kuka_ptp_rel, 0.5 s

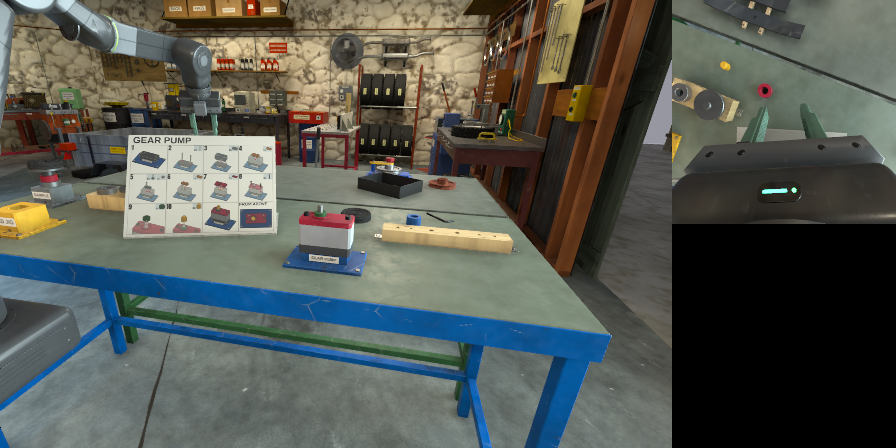R joints 9 39 54 16 66 143, 724 -108 255, 41 19 -89, 42 -91 0, 47. Torso joints 449. Base. Camera -274 -698 367, 92 15 -36, 17 -98 2

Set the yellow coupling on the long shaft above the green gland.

PTP_REL {A1 -8.41, A2 4.82, A3 0.08, A4 2.69, A5 -5.17, A6 -4.67}
